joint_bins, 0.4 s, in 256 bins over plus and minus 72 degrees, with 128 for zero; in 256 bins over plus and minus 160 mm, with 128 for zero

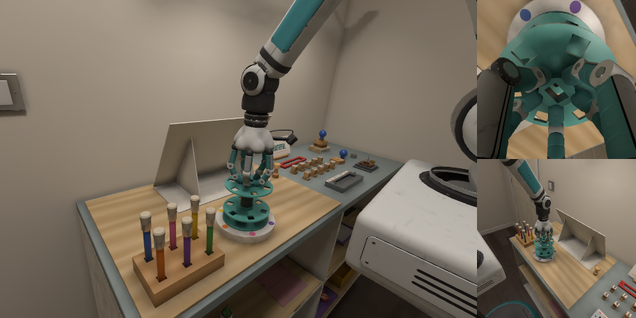R joints -6 17 127 0 35 -79, 469 43 153, 0 0 -100, 10 100 0, 31, tips 0 -22 146, 21 -7 146, 14 20 146, -15 19 146, -22 -7 146. Torso joints 779. Base. Camera 111 480 420, 64 -69 -35, -71 -70 8

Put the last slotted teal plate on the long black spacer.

128 130 128 128 126 128 26 128 128 128 128 128 128 128 128 128 128 128 128 128 128 128 128 128 128 128
